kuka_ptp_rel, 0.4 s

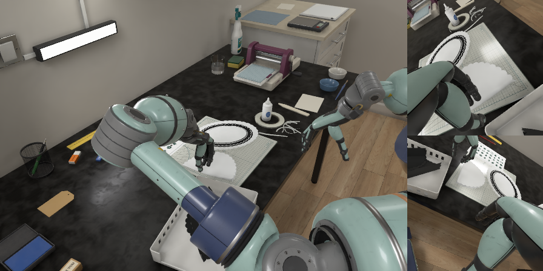R joints 97 39 -83 118 -93 77 -138, 452 -64 179, -22 -10 -97, 75 62 -23, 96, tips 15 -12 123, 21 106 124, 4 107 125, -13 107 122. L joints 122 43 -143 91 -51 35 162, 585 258 73, -17 4 -98, -75 64 16, 23, tips 15 -28 124, 21 -66 125, 4 -66 125, -12 -66 121. Torso joints 279. Camera -210 395 773, 80 -14 -59, -18 -98 -1

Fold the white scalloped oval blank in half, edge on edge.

R: PTP_REL {A1 0.02, A2 -0.15, A3 -0.02, A4 -0.15, A5 0.01, A6 0.04, A7 -0.01}
L: PTP_REL {A1 2.69, A2 5.75, A3 6.58, A4 -2.05, A5 -2.43, A6 11.33, A7 -0.80}
L: GRIP(44.7)
L: SET_thumb({thumb_x 0.8, thumb_y 12.8, thumb_z 0.0})
L: SET_index({index_x 0.0, index_y -12.1, index_z 0.8})
L: SET_middle({middle_x 0.0, middle_y -13.3, middle_z -0.4})
L: SET_ring({ring_x 0.0, ring_y -13.0, ring_z 0.0})
